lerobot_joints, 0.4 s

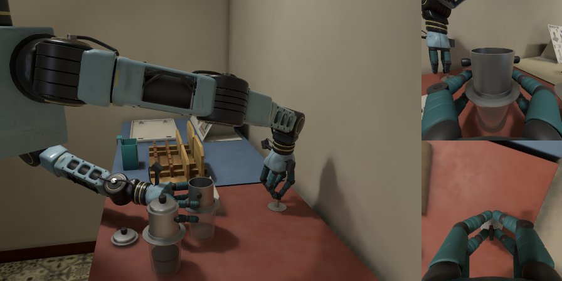R joints 75 37 -97 44 -77 66 -154, 602 -332 49, 6 16 -98, 93 -37 0, 0, tips 18 -6 132, 19 8 132, -19 10 132, -19 -12 131. L joints 19 1 -80 78 -104 -13 -146, 344 -272 90, 43 -90 -4, -90 -43 0, 62, tips 19 39 131, 19 -39 131, -19 -41 131, -19 44 131. Torso joints 793. Base. Camera -188 -780 498, 71 63 -32, 66 -75 0
{"right_j1.pos": 75.3, "right_j2.pos": 36.7, "right_j3.pos": -97.1, "right_j4.pos": 44.2, "right_j5.pos": -77.2, "right_j6.pos": 65.8, "right_j7.pos": -154.4, "right_grip.pos": 0, "right_thumb_x.pos": 18.3, "right_thumb_y.pos": -5.8, "right_thumb_z.pos": 131.8, "right_index_x.pos": 18.6, "right_index_y.pos": 7.7, "right_index_z.pos": 131.7, "right_middle_x.pos": -18.6, "right_middle_y.pos": 10.3, "right_middle_z.pos": 131.5, "right_ring_x.pos": -18.6, "right_ring_y.pos": -12.0, "right_ring_z.pos": 131.2, "left_j1.pos": 19.3, "left_j2.pos": 1.0, "left_j3.pos": -79.6, "left_j4.pos": 77.5, "left_j5.pos": -103.6, "left_j6.pos": -13.3, "left_j7.pos": -146.2, "left_grip.pos": 56, "left_thumb_x.pos": 18.6, "left_thumb_y.pos": 39.2, "left_thumb_z.pos": 131.3, "left_index_x.pos": 18.6, "left_index_y.pos": -39.1, "left_index_z.pos": 131.2, "left_middle_x.pos": -18.6, "left_middle_y.pos": -40.7, "left_middle_z.pos": 131.2, "left_ring_x.pos": -18.6, "left_ring_y.pos": 43.5, "left_ring_z.pos": 131.1, "t1.pos": 792.8, "forward.pos": 0.0, "left.pos": 0.0, "turn_left.pos": 0.0}

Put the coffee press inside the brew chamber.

{"right_j1.pos": 75.7, "right_j2.pos": 37.2, "right_j3.pos": -97.1, "right_j4.pos": 45.1, "right_j5.pos": -77.3, "right_j6.pos": 66.0, "right_j7.pos": -153.9, "right_grip.pos": 0, "right_thumb_x.pos": 18.3, "right_thumb_y.pos": -2.5, "right_thumb_z.pos": 129.6, "right_index_x.pos": 18.6, "right_index_y.pos": 3.6, "right_index_z.pos": 129.2, "right_middle_x.pos": -18.6, "right_middle_y.pos": 1.6, "right_middle_z.pos": 129.3, "right_ring_x.pos": -18.6, "right_ring_y.pos": -4.6, "right_ring_z.pos": 129.1, "left_j1.pos": 19.2, "left_j2.pos": 1.0, "left_j3.pos": -79.6, "left_j4.pos": 77.6, "left_j5.pos": -103.6, "left_j6.pos": -13.3, "left_j7.pos": -146.3, "left_grip.pos": 39, "left_thumb_x.pos": 18.6, "left_thumb_y.pos": 30.7, "left_thumb_z.pos": 129.8, "left_index_x.pos": 18.6, "left_index_y.pos": -25.8, "left_index_z.pos": 129.3, "left_middle_x.pos": -18.6, "left_middle_y.pos": -28.1, "left_middle_z.pos": 129.9, "left_ring_x.pos": -18.6, "left_ring_y.pos": 31.5, "left_ring_z.pos": 130.6, "t1.pos": 792.8, "forward.pos": -0.1, "left.pos": 0.1, "turn_left.pos": 0.0}
